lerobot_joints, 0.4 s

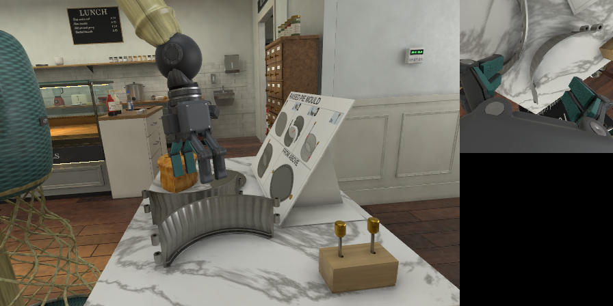R joints 147 9 -22 114 -5 -26 140, 637 -500 132, 5 -15 -99, 35 -92 16, 112. Torso joints 667. Camera 585 -1006 316, 22 94 -26, 97 -24 -6
{"j1.pos": 147.2, "j2.pos": 9.3, "j3.pos": -22.5, "j4.pos": 114.1, "j5.pos": -5.1, "j6.pos": -25.9, "j7.pos": 139.9, "grip.pos": 100, "t1.pos": 667.0}

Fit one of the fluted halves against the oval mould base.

{"j1.pos": 144.7, "j2.pos": 10.6, "j3.pos": -22.8, "j4.pos": 115.0, "j5.pos": -4.8, "j6.pos": -22.3, "j7.pos": 139.0, "grip.pos": 54, "t1.pos": 667.0}
